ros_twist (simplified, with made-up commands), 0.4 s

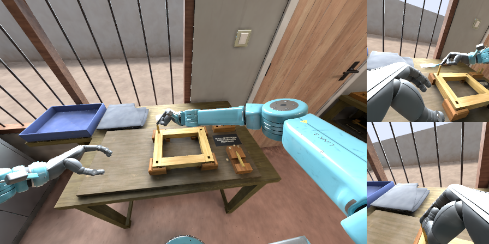R 623 46 139, 5 77 -64, 100 -6 0, 0, tips 21 44 80, 18 46 124, 6 44 74. L 406 230 180, -4 -82 -58, -100 5 0, 56, tips 15 -11 124, 21 -82 126, 4 -82 126. Base. Head -9 43. Camera 147 -13 576, 72 -11 -68, -15 -99 0

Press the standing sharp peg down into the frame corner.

right_twist: {linear: {x: 0.000, y: 0.005, z: -0.015}, angular: {x: 0.00, y: 0.00, z: 0.00}}
right_gripper: {position: 0.000}
right_thumb: {thumb_x: 0.000, thumb_y: 0.000, thumb_z: 0.000}
right_index: {index_x: -0.002, index_y: 0.001, index_z: 0.000}
right_middle: {middle_x: 0.000, middle_y: 0.000, middle_z: 0.000}
left_twist: {linear: {x: 0.000, y: 0.000, z: 0.000}, angular: {x: 0.00, y: 0.00, z: 0.00}}
left_gripper: {position: 0.056}
left_thumb: {thumb_x: 0.000, thumb_y: 0.000, thumb_z: 0.000}
left_index: {index_x: 0.000, index_y: 0.000, index_z: 0.000}
left_middle: {middle_x: 0.000, middle_y: 0.000, middle_z: 0.000}
cmd_vel: {linear: {x: 0.000, y: 0.000}, angular: {z: 0.000}}
head: {pan: 0.00, tilt: 0.00}
